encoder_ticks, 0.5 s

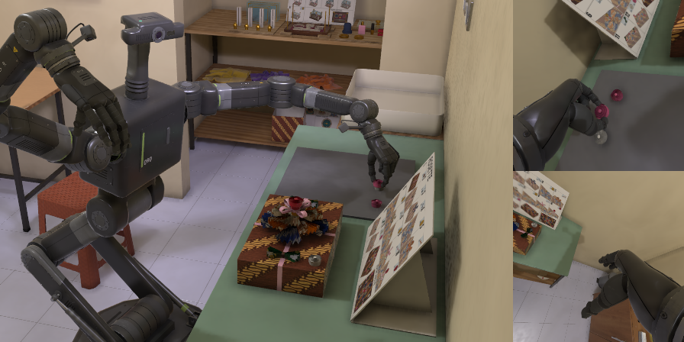R joints 19 124 28 74 120 -96 1, 353 -483 482, 0 0 -100, 100 0 0, 96, tips 15 -12 123, 21 106 124, 4 106 125, -13 107 122, -28 104 102. L joints 92 56 -83 66 97 -56 -19, 640 395 65, 0 0 -100, -90 43 0, 14, tips 15 -26 124, 16 -66 125, 7 -44 65, -10 -41 58, -22 -40 53. Torso joints 199. Base. Camera 1149 -1321 977, -43 78 -45, 87 49 1
2260,3464,2365,2888,3414,960,2063,96,15,-12,123,21,106,124,4,106,125,-13,107,122,-28,104,102,3100,2684,1107,2795,3157,1414,1831,14,15,-26,124,16,-66,125,7,-44,65,-10,-41,58,-22,-40,53,199,0,0,2048

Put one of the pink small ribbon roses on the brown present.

2261,3466,2366,2884,3415,959,2061,96,15,-12,123,21,106,124,4,106,125,-13,107,122,-28,104,102,3240,2671,1088,2932,3105,1312,2023,0,16,-37,121,17,-53,122,7,-45,63,-10,-43,56,-22,-42,51,198,0,0,2048
